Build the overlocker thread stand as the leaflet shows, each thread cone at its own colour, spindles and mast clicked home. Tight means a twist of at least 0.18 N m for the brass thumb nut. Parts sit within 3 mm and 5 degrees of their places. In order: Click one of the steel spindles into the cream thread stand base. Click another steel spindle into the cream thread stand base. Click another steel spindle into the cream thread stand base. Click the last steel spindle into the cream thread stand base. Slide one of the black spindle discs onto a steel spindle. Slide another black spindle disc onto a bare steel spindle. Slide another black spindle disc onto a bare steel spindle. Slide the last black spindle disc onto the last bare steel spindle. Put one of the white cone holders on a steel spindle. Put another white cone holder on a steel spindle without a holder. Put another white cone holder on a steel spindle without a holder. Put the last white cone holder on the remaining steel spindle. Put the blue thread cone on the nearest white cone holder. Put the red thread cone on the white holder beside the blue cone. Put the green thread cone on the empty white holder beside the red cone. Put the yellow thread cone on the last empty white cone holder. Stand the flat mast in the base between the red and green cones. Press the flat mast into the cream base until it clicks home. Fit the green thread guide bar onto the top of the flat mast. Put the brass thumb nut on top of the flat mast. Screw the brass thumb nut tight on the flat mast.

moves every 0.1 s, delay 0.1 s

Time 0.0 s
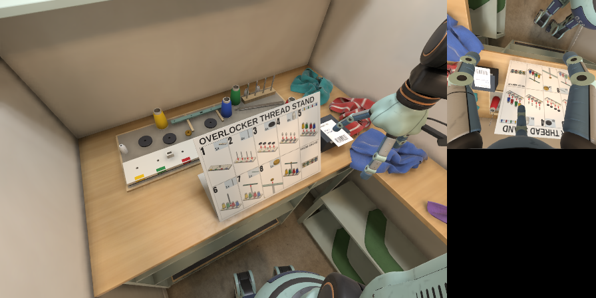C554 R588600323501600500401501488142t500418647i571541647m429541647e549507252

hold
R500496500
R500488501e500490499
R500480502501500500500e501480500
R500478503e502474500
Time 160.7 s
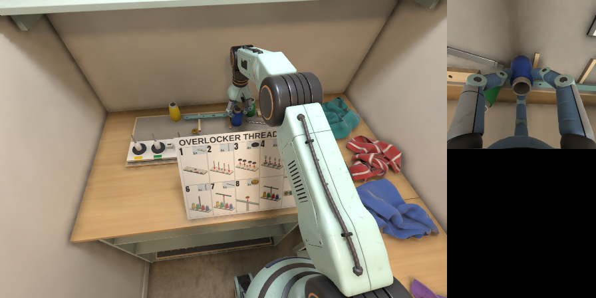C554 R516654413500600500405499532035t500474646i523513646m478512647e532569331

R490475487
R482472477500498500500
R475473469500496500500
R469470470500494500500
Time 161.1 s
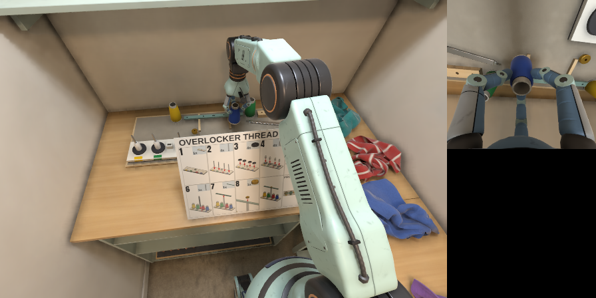C554 R510643406499600501405499530035t500474646i523513646m478512647e530554323

R466469474499492500500
R469467477499491500500
R471466476500491500500
R472475471500491500500
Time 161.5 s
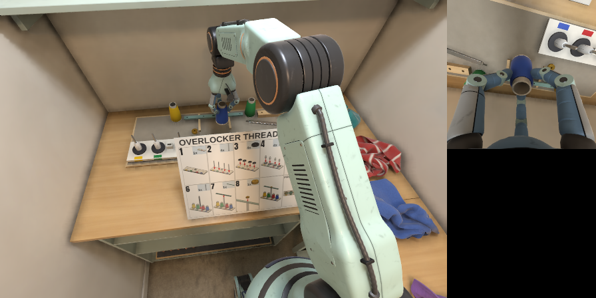C554 R496629394499600501402499518035t500474646i523513646m478512647e525543314

R471487467499491500500
R471496472499493500500
R471501481500495500500
R475503488500496500500
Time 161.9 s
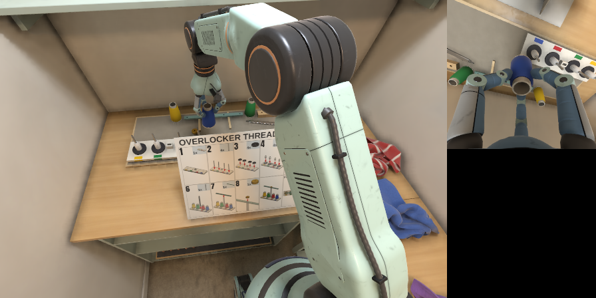C554 R483624382500600501400500507035t500474646i523513646m478512647e520537307

R481502491
R490501494499499500500
R497501498
R499501500
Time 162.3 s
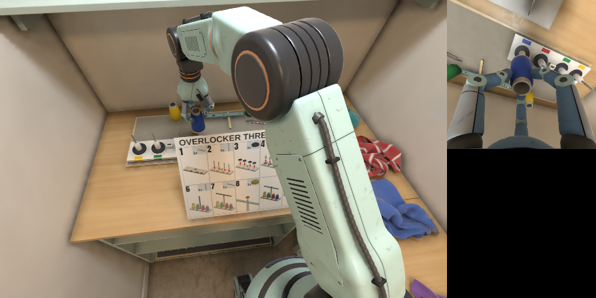C554 R476625378500600500400500503035t500474646i523513646m478512647e517538306

hold
hold
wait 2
R500502500
R499505500499500500500
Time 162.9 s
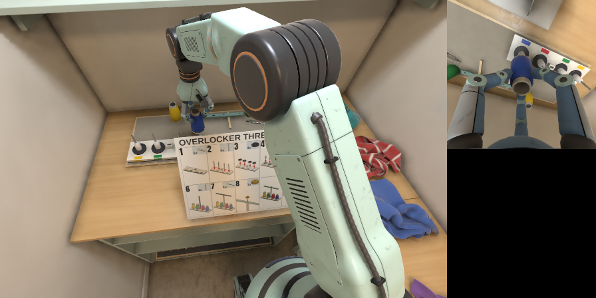C554 R476625379500600500400500503035t500474646i523513646m478512647e517538307

R499510500
R500514501
R500515500
R500515500
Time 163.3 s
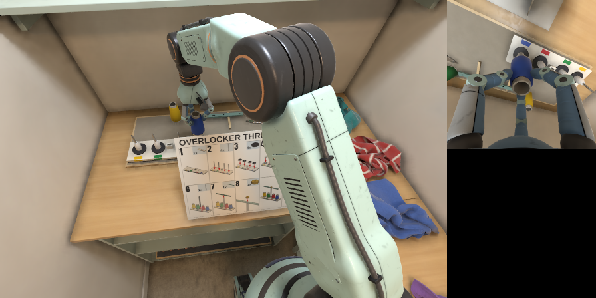C554 R476630379500600499400500503035t500474646i523513646m478512647e516540308

R500520500
R500525500t500510496i486491494m515494494
R500527500
R500526500
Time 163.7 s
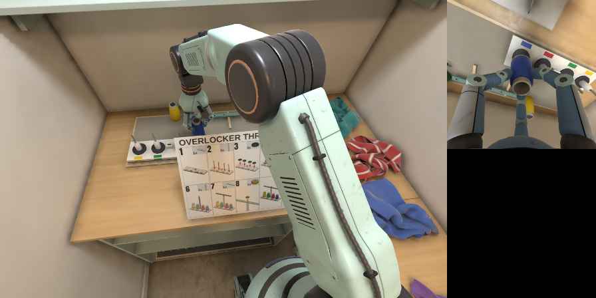C554 R476640379500600499400500503035t500474646i523513646m478512647e515544311

R500521500
R500516499
R500509500
R500504500
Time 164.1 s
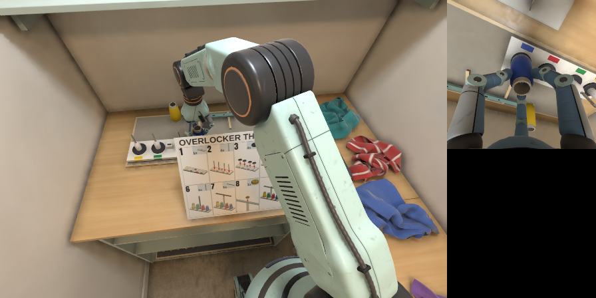C554 R476648379500600499400500503035t500475646i523513646m479512647e514547312

R500502500
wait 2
R500500500t500505498i492496497m508496497
R500499500t500499500i499500500m501500500
Rt500498500i502501500m498501500
R500498500t500496500i504502500m497502500
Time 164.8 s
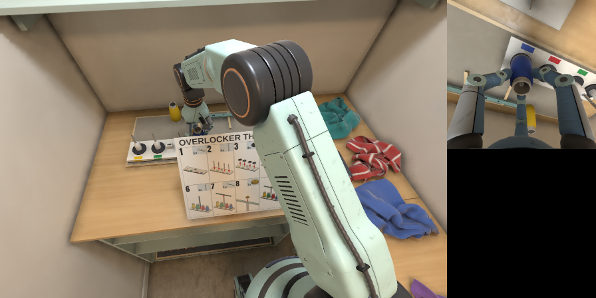C554 R476649379500600499400500503037t500473646i524513647m478513647e514547312

R500491500t500493500i506504500m493505500
R501484500t500494500
R508480501500502500500i503502500m495503500
R518480502500504500500t500499500m498501500
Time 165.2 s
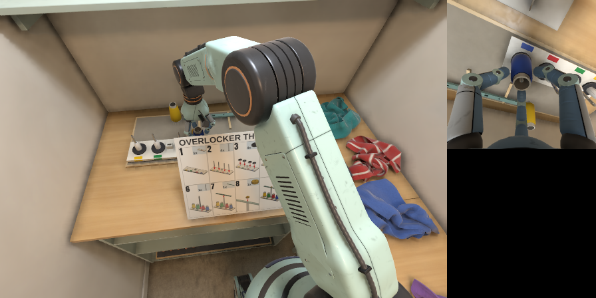C554 R476644379500600499400500504051t500466646i529517647m472517647e515544311

R533488504500507500500
R545497505500510500500
R549502506500513500500
R549503506500514500500
